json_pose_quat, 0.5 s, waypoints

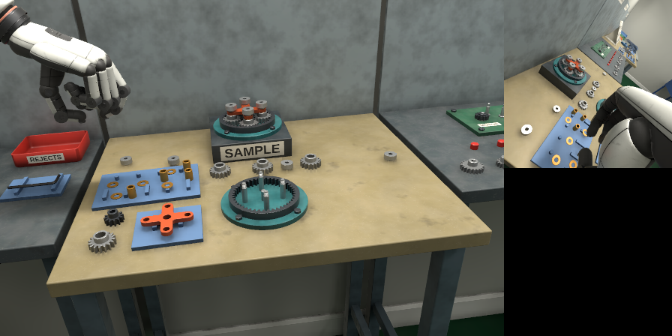R 694 4 998, 0 -3 -100, 17 -98 3, 10, tips 24 44 155, 25 89 156, 9 61 105, -14 57 94, -30 55 84. Base. Camera -70 -291 1289, 88 1 -47, -2 -100 -6
{"arm": {"position": [0.694, 0.004, 0.998], "rotation": [0.013, 0.996, 0.086, -0.002], "gripper": 0.010, "thumb": [0.024, 0.044, 0.155], "index": [0.025, 0.089, 0.156], "middle": [0.009, 0.061, 0.105], "ring": [-0.014, 0.057, 0.094], "little": [-0.030, 0.055, 0.084]}, "base": [0.000, 0.000, 0.000]}

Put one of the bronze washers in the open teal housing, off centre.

{"arm": {"position": [0.695, 0.002, 0.881], "rotation": [0.014, 0.996, 0.087, -0.003], "gripper": 0.009, "index": [0.025, 0.089, 0.157], "middle": [0.009, 0.062, 0.105], "ring": [-0.014, 0.057, 0.093]}}
